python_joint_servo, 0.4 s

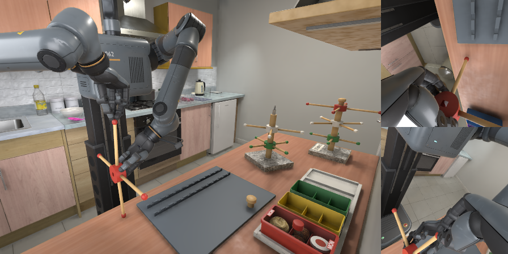R joints 24 83 -23 116 -58 85 101, 362 -199 346, 0 0 -100, -41 91 0, 0, tips 17 40 123, 24 51 124, 6 49 124, -13 41 61. L joints 110 10 -126 90 -134 -27 106, 371 -202 168, 15 -95 -26, 70 -8 71, 46, tips 17 -15 123, 26 -77 125, 6 -77 124, -14 -43 56. Torso joints 832. Base. Camera 872 -457 474, -62 72 -30, 76 65 0
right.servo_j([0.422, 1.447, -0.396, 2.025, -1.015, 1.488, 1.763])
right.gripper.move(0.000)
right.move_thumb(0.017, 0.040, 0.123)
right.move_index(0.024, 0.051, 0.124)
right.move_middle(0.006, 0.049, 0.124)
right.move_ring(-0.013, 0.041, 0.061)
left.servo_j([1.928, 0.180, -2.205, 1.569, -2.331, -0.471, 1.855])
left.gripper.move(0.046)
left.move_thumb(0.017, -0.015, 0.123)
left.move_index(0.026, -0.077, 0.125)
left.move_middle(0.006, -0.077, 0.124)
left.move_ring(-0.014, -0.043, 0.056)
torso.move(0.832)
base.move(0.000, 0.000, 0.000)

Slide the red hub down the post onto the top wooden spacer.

right.servo_j([0.416, 1.444, -0.401, 2.022, -1.022, 1.483, 1.755])
right.move_thumb(0.018, 0.046, 0.122)
right.move_index(0.024, 0.048, 0.124)
right.move_middle(0.006, 0.048, 0.124)
right.move_ring(-0.013, 0.041, 0.062)
left.servo_j([1.928, 0.177, -2.206, 1.566, -2.332, -0.473, 1.859])
left.gripper.move(0.031)
left.move_thumb(0.022, -0.057, 0.110)
left.move_index(0.026, -0.056, 0.119)
left.move_middle(0.005, -0.055, 0.117)
left.move_ring(-0.013, -0.043, 0.056)
